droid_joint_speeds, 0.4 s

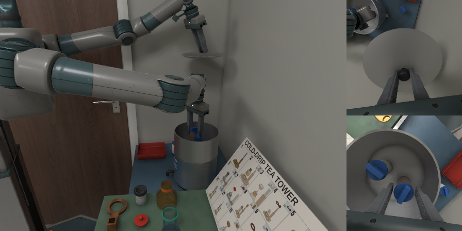R joints 77 28 -87 77 -100 84 -141, 704 -186 183, 0 0 -100, -17 98 0, 59. L joints 97 -9 -45 37 42 -101 31, 843 -23 559, 40 -2 -92, 5 100 0, 29. Torso joints 814. Base. Camera 196 -942 659, 42 82 -39, 89 -46 0

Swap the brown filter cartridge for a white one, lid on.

[-0.06, 0.00, 0.11, 0.01, -0.09, 0.06, 1.94, 0.54, 0.00, 0.00, 0.00, 0.00, 0.00, 0.00, 0.00, 0.99, 0.000, 0.000, 0.000, 0.000]
